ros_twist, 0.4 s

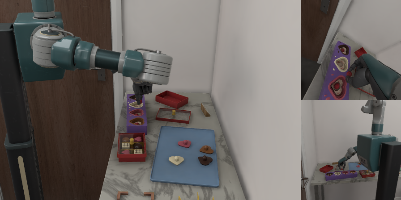R 425 108 90, 1 -2 -100, 53 85 -1, 6, tips 15 32 124, 16 61 126, 6 44 66, -10 41 59, -22 41 53. Base. Camera 97 -1210 716, 25 87 -42, 96 -27 1

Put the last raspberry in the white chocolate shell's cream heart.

twist: {linear: {x: -0.013, y: 0.110, z: -0.034}, angular: {x: 0.00, y: 0.01, z: 0.37}}
gripper: {position: 0.000}
thumb: {thumb_x: 0.000, thumb_y: 0.000, thumb_z: 0.000}
index: {index_x: 0.000, index_y: 0.000, index_z: 0.000}
middle: {middle_x: 0.000, middle_y: 0.000, middle_z: 0.000}
ring: {ring_x: 0.000, ring_y: 0.000, ring_z: 0.000}
little: {little_x: 0.000, little_y: 0.000, little_z: 0.000}
cmd_vel: {linear: {x: 0.000, y: 0.000}, angular: {z: 0.000}}
